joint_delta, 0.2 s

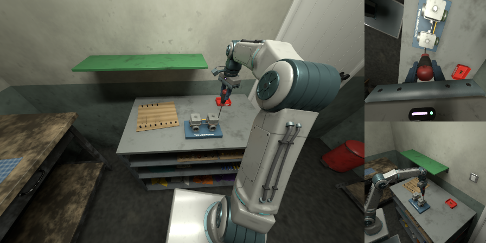R joints 10 23 16 79 -7 79 67, 592 7 291, 0 -1 -100, 87 49 0, 31. Torso joints 510. Camera 3 161 673, 69 9 -72, 13 -99 0

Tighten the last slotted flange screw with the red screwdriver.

R458500441496522500774492
